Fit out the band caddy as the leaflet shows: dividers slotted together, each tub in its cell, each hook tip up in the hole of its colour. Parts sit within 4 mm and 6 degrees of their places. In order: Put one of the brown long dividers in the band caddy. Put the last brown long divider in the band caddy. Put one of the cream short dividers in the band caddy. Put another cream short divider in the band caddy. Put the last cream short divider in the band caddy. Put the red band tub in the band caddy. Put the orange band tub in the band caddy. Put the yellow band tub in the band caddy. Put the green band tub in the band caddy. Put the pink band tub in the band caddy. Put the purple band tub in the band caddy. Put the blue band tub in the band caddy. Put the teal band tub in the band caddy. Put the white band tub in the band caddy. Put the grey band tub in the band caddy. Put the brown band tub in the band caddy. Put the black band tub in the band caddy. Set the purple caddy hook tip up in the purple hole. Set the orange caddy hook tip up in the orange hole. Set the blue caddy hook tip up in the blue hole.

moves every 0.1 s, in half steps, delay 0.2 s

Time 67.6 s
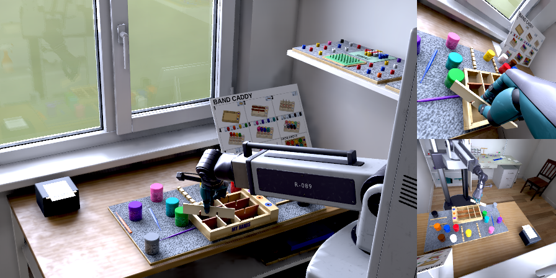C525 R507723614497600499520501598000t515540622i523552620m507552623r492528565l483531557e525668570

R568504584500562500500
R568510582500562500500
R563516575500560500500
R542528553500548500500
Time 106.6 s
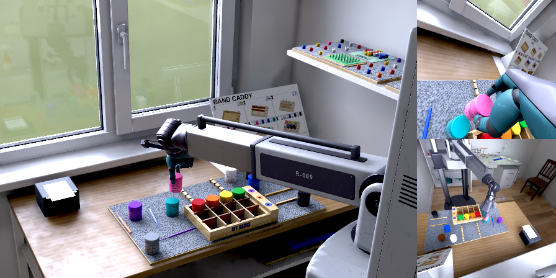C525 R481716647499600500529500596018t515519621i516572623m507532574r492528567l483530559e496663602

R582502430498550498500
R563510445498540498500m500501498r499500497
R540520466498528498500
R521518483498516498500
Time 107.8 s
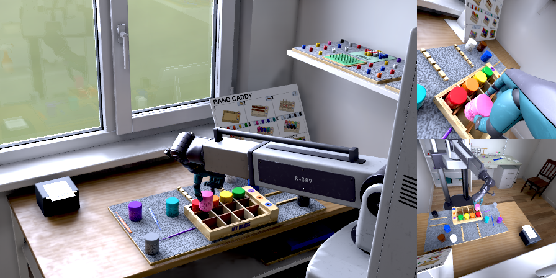C525 R505720626500600500571500570018t515519621i516572623m507533570r492528564l483531557e506666588

R500548500500502500500
R500544502t502511498i501489498r500500499l501500500
R502532502t501504500i500496500l501500500
R502518502t500499500i500501500r499500500l500500501
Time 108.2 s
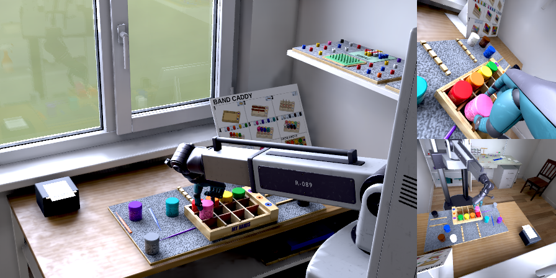C525 R505729626500600500571500570018t515519621i516572623m507533570r492528564l483531557e506674588

R500508502r499500500l500500501
Ri500501500r499500500
Rt499499500r500500499
Rt499497500i500503500
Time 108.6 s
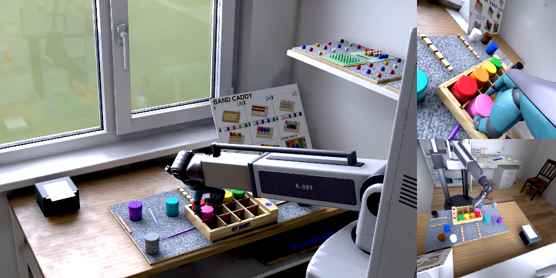C525 R505734626500600500572500570021t515517622i515574623m507533570r491528565l482531557e506678588

Rt500493500i500508499m500500504r500500503l501500503
R500498500i500508499m500501505l500500505
R498476502500498502500t501497500m500502511r500502509l500501510
R489454502500494502500i500502500l500501507
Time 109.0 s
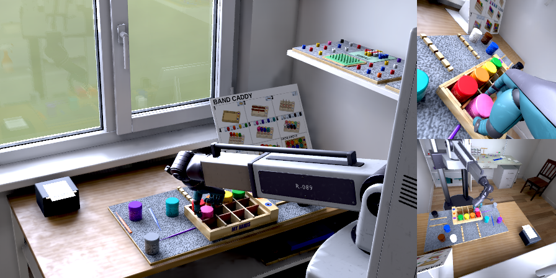C525 R505734626500600500572500570026t515514622i515577623m507533570r492528565l482531557e506678588

R452454509500484500500t500502500m499503508r500501504l500501504
R409468514500474500500m499502507r500501503l500501502
R386486518500472500500m500501503r500501503l500501502
R377496519500470500500m500501502l500501502
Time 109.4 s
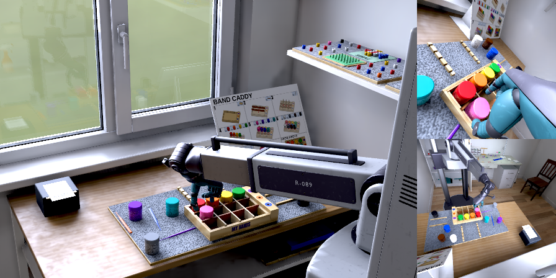C525 R503728626499600500569500572032t516511622i515583623m507534580r492530574l482531565e504672587

R377500519500470500500m500500502r500501502l500501504
R377500519500470502500
R377502519500470502500
R382506518500470502500
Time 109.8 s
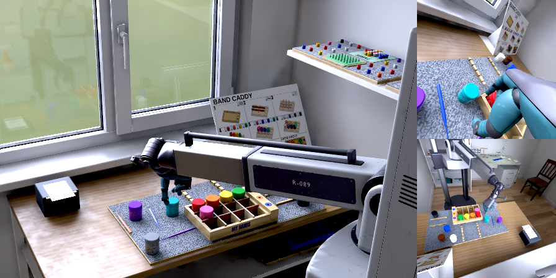C525 R475725630500600500550500587032t515513622i516583623m506536585r492531577l482532568e484670590

R413518514500476502500
R448528508502482502500
R475522504
R493508503
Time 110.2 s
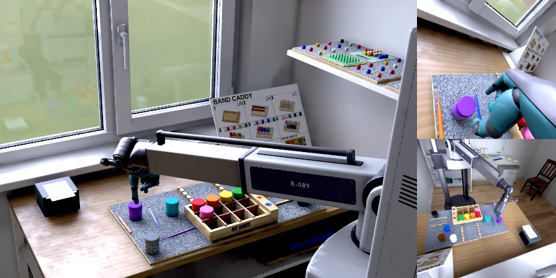C525 R451726634501600499531500595031t515513622i516583623m506536587r492531578l482533570e466672593

R502502502
hold
R502502502
R502510502
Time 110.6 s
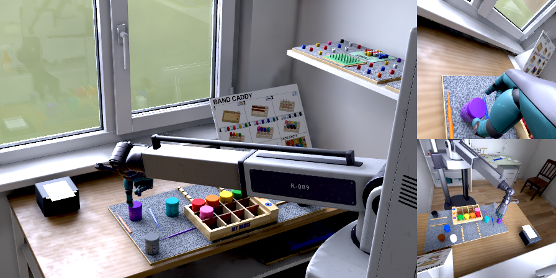C525 R447729634500600500527500596031t515513622i516583623m506536587r492531578l482533570e465675593

R500522502498500500500i500501500
R500526502t500504500i500497500
R500524502t500507500i500494500
R500518502t500510500i500490500
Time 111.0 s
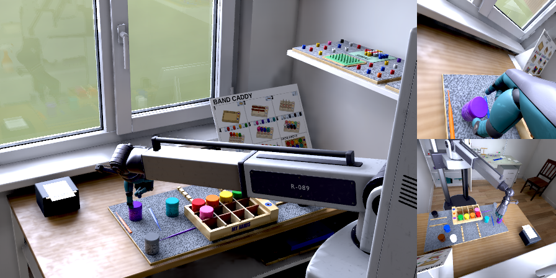C525 R447731634500600500527500596031t515513622i516583623m506536587r492531578l482533570e465677593

R500510502t500508500i500490500
R502504502i499497500
Rt500498500i500495500m500500499
Rt500504499i501490499m500499497r500499496l501499498
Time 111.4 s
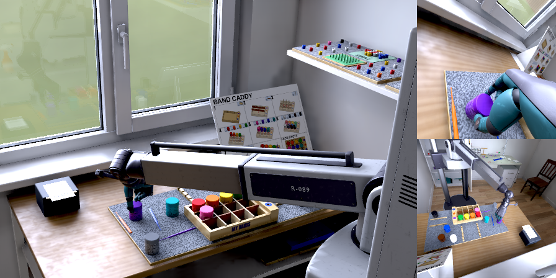C525 R447736634500600500527500596021t515520622i515576623m506536587r492531578l482533570e464680593

Rt501510497i502484497m500498496l501499496
R502498500t501512497i501486498m500498496r500499496l502499496
R502476500t501518496i501483498m500498496r500499496l502500496
R506448501m500498496r500499496l502500496
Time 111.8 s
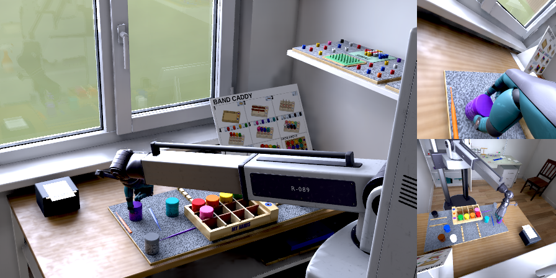C525 R447736634500600500527500596020t515518622i516572623m506535584r492531576l482532568e464680593

R530426501m500499496r500499496l501499496
R563416500t501516496m501499496r500499496l501499496
R593434499i502485497m501499496r500499496l500499496
R614462498m500499496r500499496
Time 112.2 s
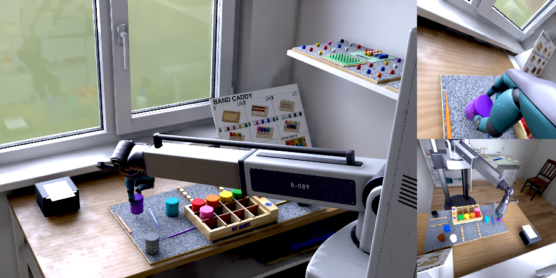C525 R448728634500600500527500596019t515518622i515571623m506533580r492530572l484531563e467672593

R624484499m500499496r500499496l500500498
R626496500t502517496m500499496r500500496l500501498
R628500498
R626500498m500500497r500500497
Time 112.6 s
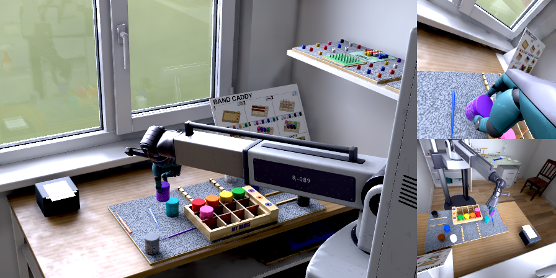C525 R469716633499600500527501596018t515518622i515571623m507532575r492529568l483530559e490663591

R626500500
R620502499
R593510499m500501498r500501498
R559520499
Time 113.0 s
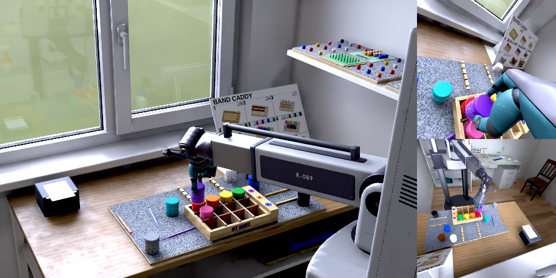C525 R501716633499600500527501596018t515518622i515571623m507531571r492528565l483531557e515663588

R528516500
R510506504
R500502502
hold
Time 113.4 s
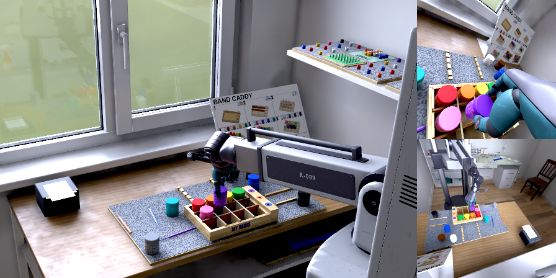C525 R515719632500600499527501596018t515518622i515571623m507532569r492529564l483531556e529665586

hold
hold
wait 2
R497500504
hold
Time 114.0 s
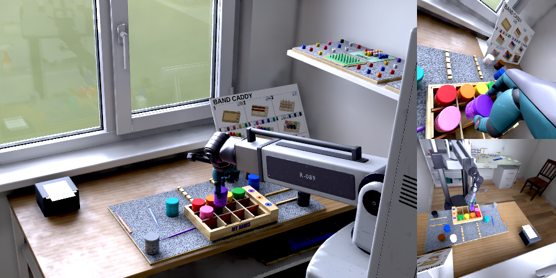C525 R515719632500600499527501596018t515518622i515571623m507532569r492529564l483531556e528665586

R500500502
hold
R502506500
R502518502t500517496
R500530502502500500500
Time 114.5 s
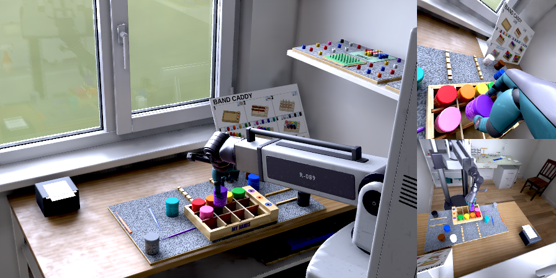C525 R515719632500600499527501596018t515518622i515571623m507532569r492529564l483531556e528665587

R500540502
R500544502
R502546502
R500538502t501509498i501491499
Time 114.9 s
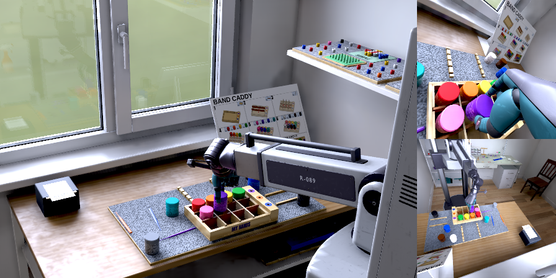C525 R515725632500600500527500596018t514519622i515572623m507532569r492529564l483531556e528670586

R500526500t500501500i500499500r500500499
R500514500t500499500i500501500r500500499
Rr499500500
Rt500499500i500501500r499500500
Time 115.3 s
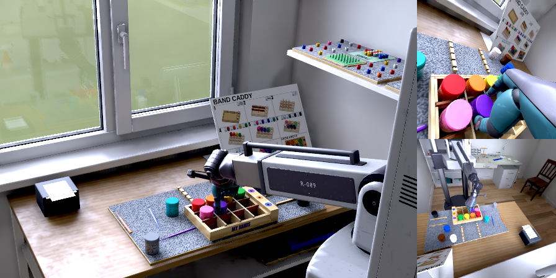C525 R515733633500600500527500596019t513518622i515572623m507532569r493529564l483531556e528677587

R500500502t500499500r500500499
Rt500495500i500504500r500500499
Rt501494500i500508500m500501508r500501504l500500502
R500496502t501495500m500501507r499501506l500500508
R500478502t501499500m499503512l500500510
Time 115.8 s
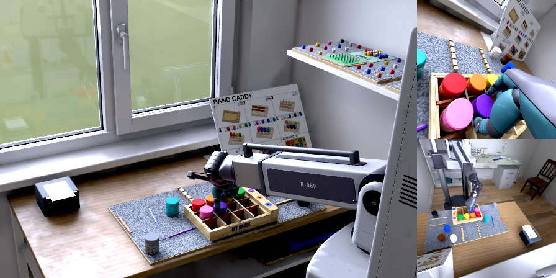C525 R515734632500600500527500596025t513514622i515576623m507532569r492529564l483531556e528677587

R505458509t501501500m499502509r500499507l500500506
R522452540m499502507r500500506l500500505
R541456571m500501505l500500505
R552474591m500501503r499502504
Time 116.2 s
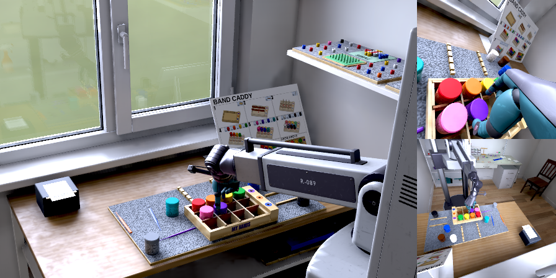C525 R516728634500600501527500596031t515512622i515582623m506535582r492529573l482531565e529673587

R557492598m500501503r500501502l500501502
R559500602r500501501l500501502
R557500602
R559500602l500501502
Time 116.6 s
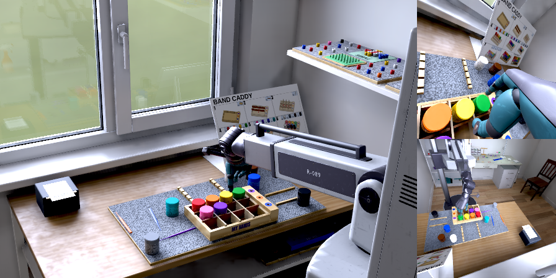C525 R528723654500600500527500596031t515513622i515582623m506536586r492531577l482531569e537668603

R559502601
R557506600
R552512591
R535526560
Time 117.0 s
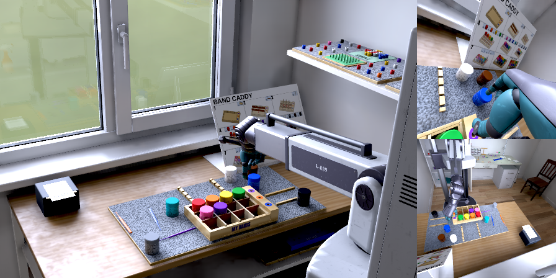C525 R541723676500600500527500596031t515513622i515582623m506536587r492531578l482532570e546669623

R514536527
R503526507
R500510502
hold
